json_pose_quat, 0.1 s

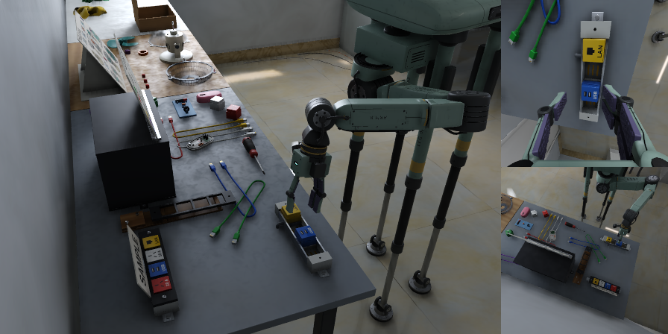R 638 203 875, 21 9 -97, -96 19 -19, 60. Base. Camera 1229 904 1632, -43 -70 -57, -85 53 0
{"arm": {"position": [0.638, 0.203, 0.875], "rotation": [0.111, -0.637, 0.762, -0.032], "gripper": 0.060}, "base": [0.000, 0.000, 0.000]}

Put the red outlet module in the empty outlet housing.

{"arm": {"position": [0.625, 0.151, 0.903], "rotation": [0.226, -0.644, 0.725, -0.088]}}
